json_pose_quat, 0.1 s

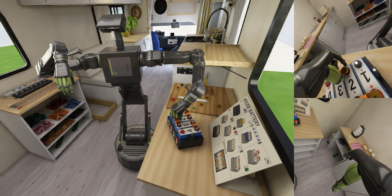R 381 -210 382, 0 -1 -100, 92 39 0, 96, tips 15 -12 123, 21 106 124, 4 106 125, -13 107 122, -28 104 102. L 359 387 134, 1 0 -100, -23 97 0, 11, tips 5 -29 124, 25 -65 126, 6 -45 69, -10 -42 61, -21 -41 56. Base. Camera 1005 282 726, -82 -10 -56, -7 100 -7
{"right": {"position": [0.381, -0.210, 0.382], "rotation": [0.003, 0.552, 0.834, -0.003], "gripper": 0.096, "thumb": [0.015, -0.012, 0.123], "index": [0.021, 0.106, 0.124], "middle": [0.004, 0.106, 0.125], "ring": [-0.013, 0.107, 0.122], "little": [-0.028, 0.104, 0.102]}, "left": {"position": [0.359, 0.387, 0.134], "rotation": [0.004, -0.117, 0.993, -0.002], "gripper": 0.011, "thumb": [0.005, -0.029, 0.124], "index": [0.025, -0.065, 0.126], "middle": [0.006, -0.045, 0.069], "ring": [-0.010, -0.042, 0.061], "little": [-0.021, -0.041, 0.056]}, "base": [0.000, 0.000, 0.000]}

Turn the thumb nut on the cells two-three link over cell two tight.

{"right": {"rotation": [0.004, 0.552, 0.834, -0.002]}, "left": {"gripper": 0.015, "thumb": [0.014, -0.027, 0.124], "index": [0.015, -0.067, 0.125], "little": [-0.021, -0.041, 0.055]}}
